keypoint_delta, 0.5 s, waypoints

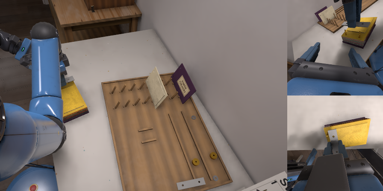R -254 661 517, 0 100 0, 53 0 -85, 23. L -324 677 624, 91 37 -18, -36 49 -79, 94. Base. Camera 758, 9 81 58, 99 -11 0

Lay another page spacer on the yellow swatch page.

R490511517510500481486500520 L500500500 B500500500
